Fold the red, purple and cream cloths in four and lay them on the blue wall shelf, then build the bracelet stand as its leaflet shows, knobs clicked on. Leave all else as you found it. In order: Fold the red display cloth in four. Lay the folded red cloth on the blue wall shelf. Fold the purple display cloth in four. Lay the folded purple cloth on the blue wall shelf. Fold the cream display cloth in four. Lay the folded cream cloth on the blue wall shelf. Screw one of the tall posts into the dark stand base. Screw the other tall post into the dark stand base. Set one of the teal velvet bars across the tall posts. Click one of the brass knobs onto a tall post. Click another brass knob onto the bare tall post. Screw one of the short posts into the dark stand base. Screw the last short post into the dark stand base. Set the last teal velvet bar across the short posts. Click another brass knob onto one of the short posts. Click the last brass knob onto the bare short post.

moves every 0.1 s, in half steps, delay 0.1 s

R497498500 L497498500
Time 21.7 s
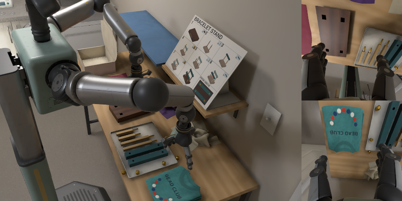C538 R537728453500600500448500585126t500425645i523574647m500574647r477574647e501611403 L485730561499600500553500415126t500576645i523426647m500426647r477426647e437617600

B500503499
B500510498
B500521495
B500531493
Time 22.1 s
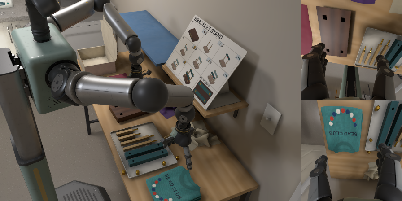C538 R536728454499600501448499586126t500425645i523574647m500574647r477574647e500611404 L485729562499600500553501415126t500576645i523426647m500426647r477426647e436617602

B501540491
B501548490
B501556487
B501561486
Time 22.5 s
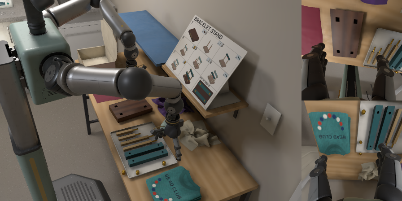C538 R525728467500600500451500587126t500425645i523574647m500574647r477574647e490611416 L477729576499600500550500414126t500576645i523426647m500426647r477426647e430617615

B501564485
B501566485
B501568485
B501568485
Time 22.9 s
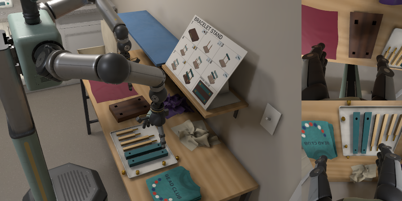C538 R510728485500600500455500589126t500425645i523574647m500574647r477574647e472611435 L466729596499600500546500411126t500576645i523426647m500426647r477426647e422617636

B501566485
B501561486
B501555487
B501548489
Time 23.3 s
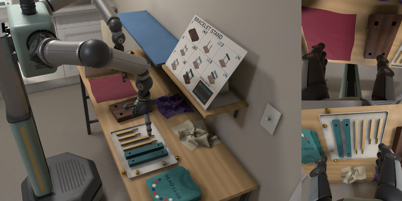C538 R495728504500600500459500591126t500425645i523574647m500574647r477574647e456611456 L456729617499600500543500410126t500576645i523426647m500426647r477426647e415617659

B501541491
B500532493
B500522495
B500511497
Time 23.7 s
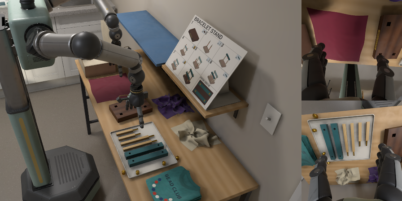C538 R487728515500600500461500592126t500425645i523574647m500574647r477574647e445611469 L451730629499600500540500408126t500576645i523426647m500426647r477426647e410617674

hold
hold
hold
hold
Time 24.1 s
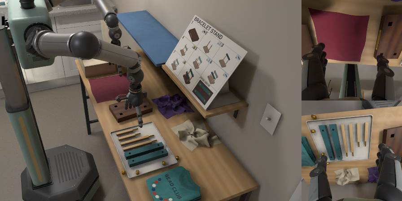C538 R487728515500600500461500592126t500425645i523574647m500574647r477574647e444611471 L451729629499600500540500408126t500576645i523426647m500426647r477426647e410617676

hold
hold
hold
hold
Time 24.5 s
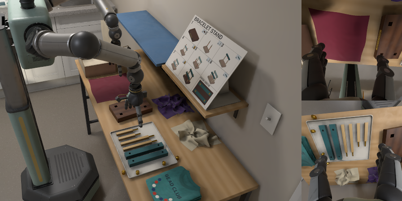C538 R486728516500600500461500592126t500425645i523574647m500574647r477574647e444611471 L451729630499600500540500408126t500576645i523426647m500426647r477426647e409617676

hold
hold
R497496500
R496496496500502500500
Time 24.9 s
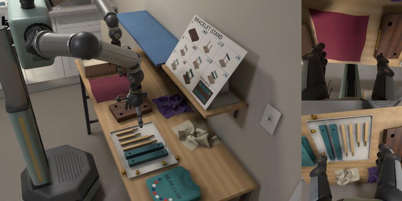C538 R487728515500600500461500592126t500425645i523574647m500574647r477574647e444611471 L451729629499600500540500408126t500576645i523426647m500426647r477426647e410617676

R494496492501506499500
R494496486501508499500
R494496483501508499500e493498493
R492496482501510499500e490500490
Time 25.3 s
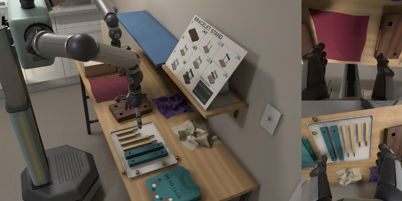C538 R486727513500600501465499594126t500425645i523574647m500574647r477574647e442612469 L451729630499600500540500408126t500576645i523426647m500426647r477426647e410617676

R489498479501512499500e485502486
R488500478503514500500e484506482
R487500476503516500500e482506481
R482502478504516501500e481510479
